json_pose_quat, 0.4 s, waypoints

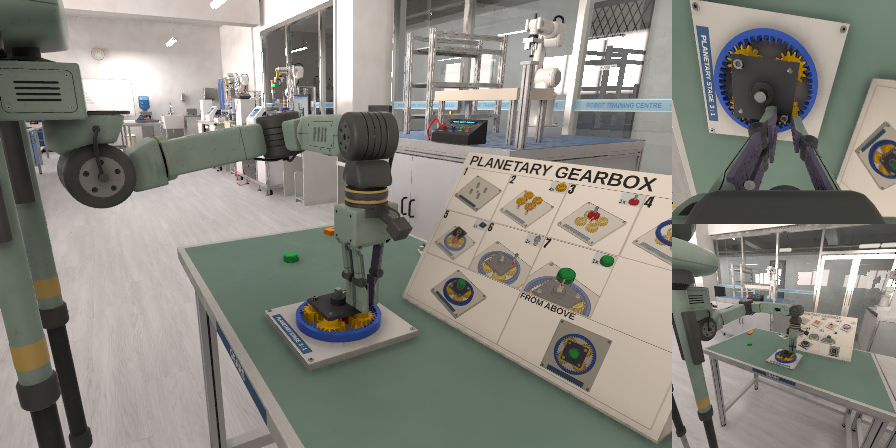R 569 -342 64, 0 0 -100, 99 11 0, 18. Base. Camera 233 -858 354, 47 84 -27, 87 -49 0
{"arm": {"position": [0.569, -0.342, 0.064], "rotation": [0.000, -0.668, -0.744, 0.000], "gripper": 0.018}, "base": [0.000, 0.000, 0.000]}

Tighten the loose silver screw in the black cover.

{"arm": {"position": [0.574, -0.338, 0.064], "rotation": [0.000, -0.285, -0.958, -0.001]}}
